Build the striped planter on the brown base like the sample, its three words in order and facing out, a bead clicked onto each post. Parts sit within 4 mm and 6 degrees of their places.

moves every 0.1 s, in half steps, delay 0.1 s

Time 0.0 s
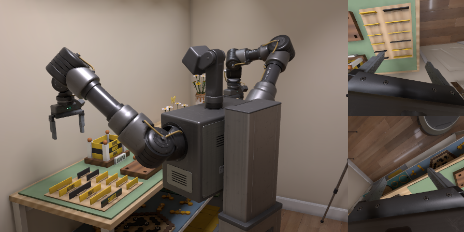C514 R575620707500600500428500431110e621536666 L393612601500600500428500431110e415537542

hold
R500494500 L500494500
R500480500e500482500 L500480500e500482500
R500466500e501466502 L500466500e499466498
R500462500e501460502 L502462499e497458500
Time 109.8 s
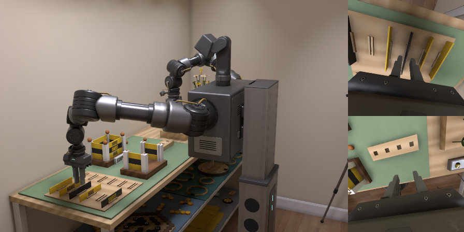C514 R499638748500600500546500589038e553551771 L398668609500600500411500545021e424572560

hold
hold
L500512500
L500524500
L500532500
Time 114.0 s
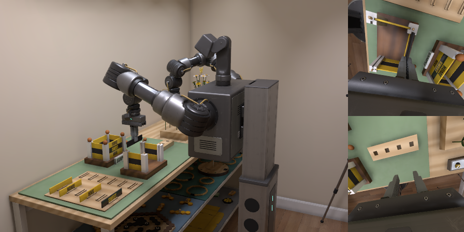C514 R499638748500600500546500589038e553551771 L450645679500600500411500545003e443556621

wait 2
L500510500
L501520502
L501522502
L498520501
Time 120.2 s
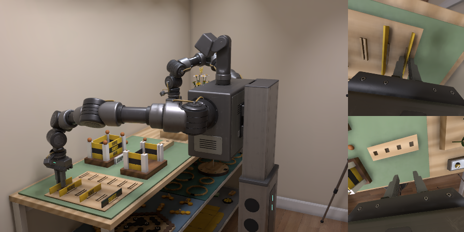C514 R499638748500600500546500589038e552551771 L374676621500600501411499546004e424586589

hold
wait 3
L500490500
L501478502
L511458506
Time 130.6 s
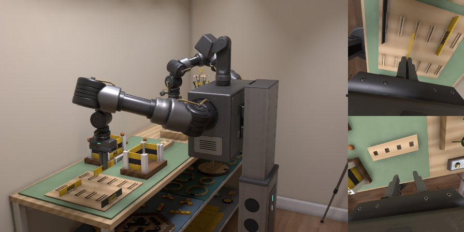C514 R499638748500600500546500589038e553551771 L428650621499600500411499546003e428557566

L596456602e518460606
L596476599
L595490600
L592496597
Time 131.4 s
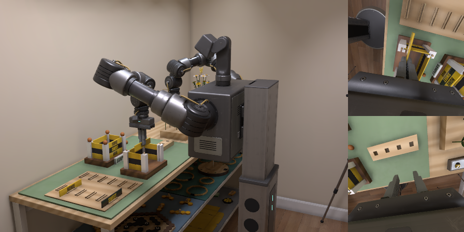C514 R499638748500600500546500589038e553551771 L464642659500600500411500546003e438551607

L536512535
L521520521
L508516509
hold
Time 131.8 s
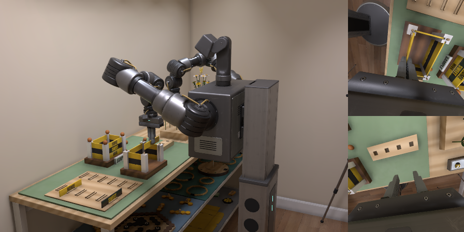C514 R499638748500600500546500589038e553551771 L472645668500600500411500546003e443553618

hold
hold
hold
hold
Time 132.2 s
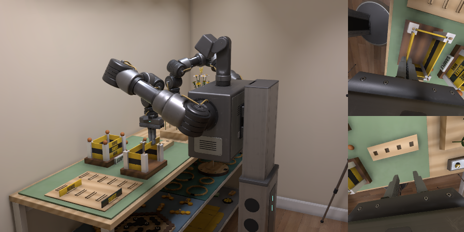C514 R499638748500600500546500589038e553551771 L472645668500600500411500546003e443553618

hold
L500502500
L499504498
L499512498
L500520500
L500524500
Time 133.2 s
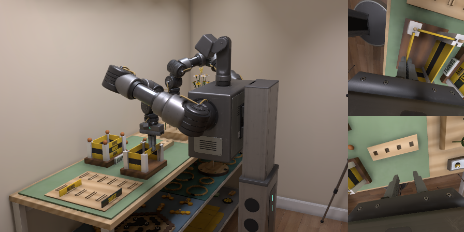C514 R499638748500600500546500589038e553551771 L472655668500600500411500546003e442559620

L500574500e493554517
L500560500e499538514
L500540500
L502520499
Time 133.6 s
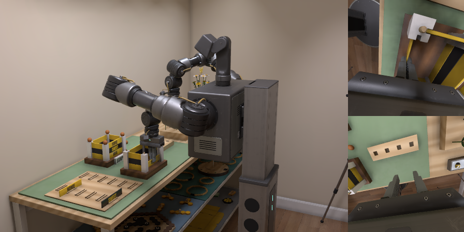C514 R499638748500600500546500589038e553551771 L472670668500600500411500546003e441571624

hold
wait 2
L500500500500500500518
hold
hold
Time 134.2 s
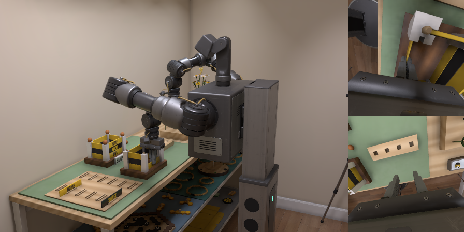C514 R499638748500600500546500589038e553551771 L472670668500600500411500546005e441572625

hold
hold
hold
L499488496
L495464491
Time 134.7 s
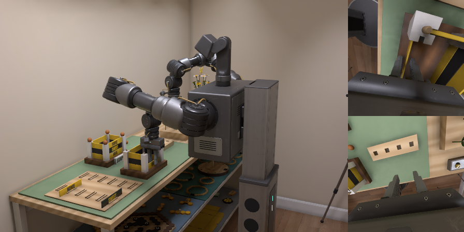C514 R499638748500600500546500589038e553551771 L472670668500600500411500546021e440571624

L490434479
L483404462
L470396438
L459400416e478420392
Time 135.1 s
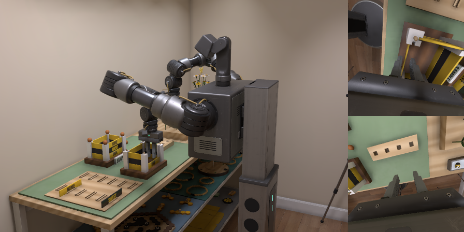C514 R499638748500600500546500589038e553551771 L470658664500600500411500546021e439562618

L451432397e472444379
L445474384e467478373
L438512374e463510368
L437536369e465532364
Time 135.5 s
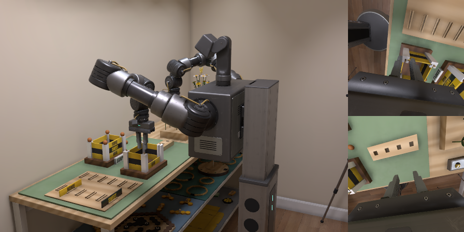C514 R499638748500600500546500589038e553551771 L459644640500600501411499546021e431552586

L440548372e473544365
L440554372e484550363
L442556378
L445558384
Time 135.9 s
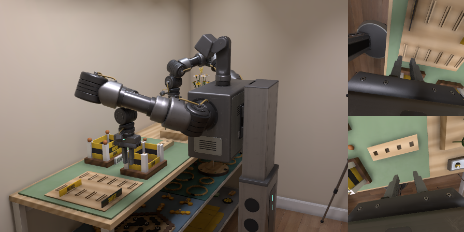C514 R499638748500600500546500589038e553551771 L446654614500600501411500546021e427562557

L452554399498498501500
L461550418
L472538440
L482526460
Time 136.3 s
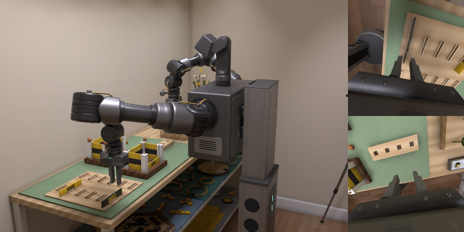C514 R499638747500600500546500589038e553551771 L437665594500600500411500545021e430573537

L491512481
L496504493
hold
hold
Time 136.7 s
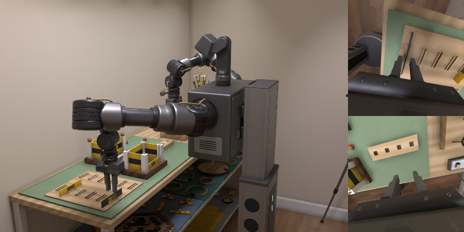C514 R499638748500600500546500589038e553551771 L435668590500600500411500545021e431574535

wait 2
L498512501
L498526501e495510510
L500532500
L500532500
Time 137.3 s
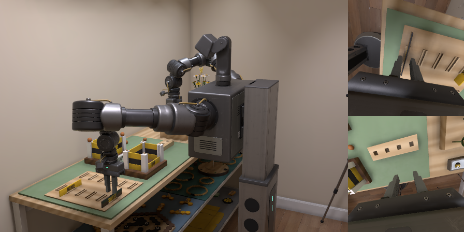C514 R499638748500600500546500589038e553551771 L435671590500600500411500545021e430576536

L500524500
L500516500
hold
hold
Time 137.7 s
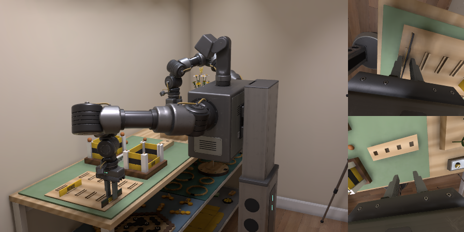C514 R499638748500600500546500589038e553551771 L435676590500600500411500545021e429579536

hold
L502500499500500500479
hold
L500500500
hold
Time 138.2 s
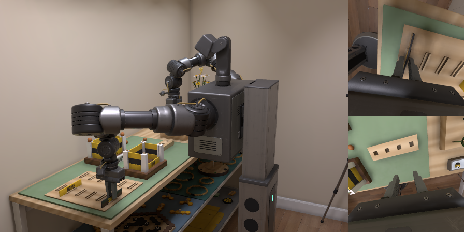C514 R499638748500600500546500589038e553551771 L435676590500600500411500545007e429579536

hold
hold
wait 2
L501480502
L502454506
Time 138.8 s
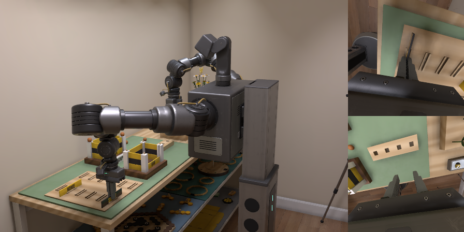C514 R499638748500600500546500589038e553551771 L435675590500600500411500545003e430578536

L510424518
L516404531e506432522
L525394550e504418544
L533396569e503414561
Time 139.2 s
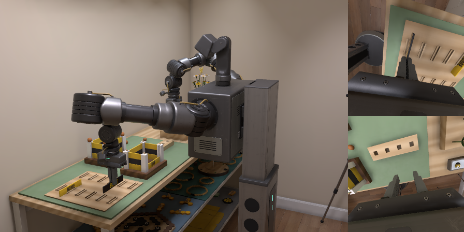C514 R499638747500600500546500589038e553551771 L437659594500600500411499545003e431570538

L542412588
L548436601
L554466612
L557488618e499474636
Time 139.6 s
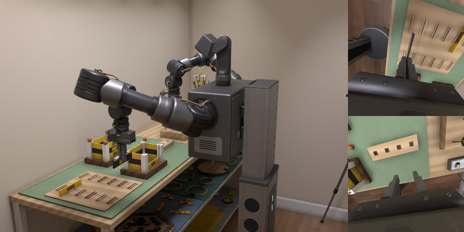C514 R499638747500600500546500589038e552551771 L448642617499600500411500545003e430552562

L557500618e506482635
L557500618e516490634
L557500618e522496629
L557500618e530498627
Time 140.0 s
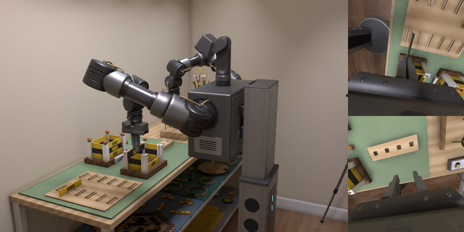C514 R499638748500600500546500589038e553551771 L459642641500600499411500545003e433549591

L553500607e536500612
L547502594e536504593
L537504576e533506575
L528506560
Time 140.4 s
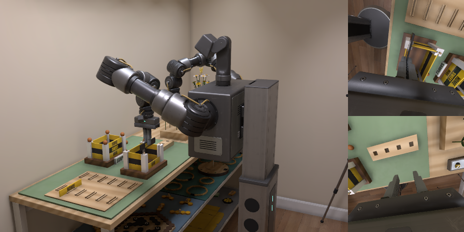C514 R499638748500600500546500589038e553551771 L469642662500600499411500545003e441550612

L518512540
L511516525
L504512510
hold
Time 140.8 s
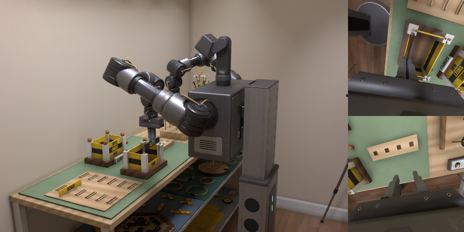C514 R499638748500600500546500589038e553551771 L472645668500600500411500545003e444552618

hold
L502500499500502500500
hold
L500500500
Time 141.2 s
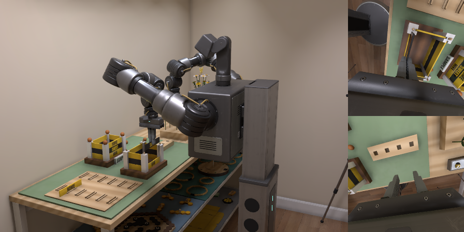C514 R499638748500600500546500589038e553551771 L472645668500600500411500546003e444552618

hold
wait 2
L500510500
L497520500
L497522500
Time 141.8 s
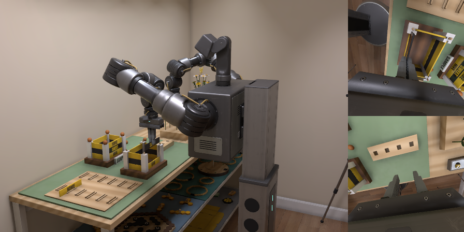C514 R499638748500600500546500589038e553551771 L472646668500600500411500546003e443554619

L500522500
L502528499
L502538499
L500550500
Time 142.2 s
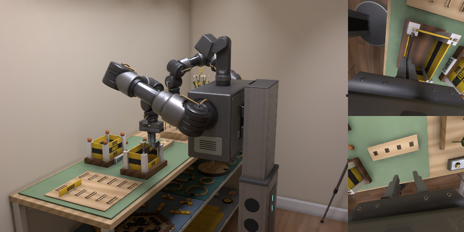C514 R499638748500600500546500589038e553551771 L472652668500600500411500546003e442558621

L500558500
L500548500
L500532500e499518508
L500514500
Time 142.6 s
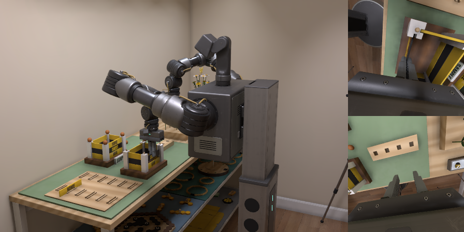C514 R499638748500600500546500589038e553551771 L472662668500600500411500546003e441565623

hold
hold
L500500500
L500500500500500500518
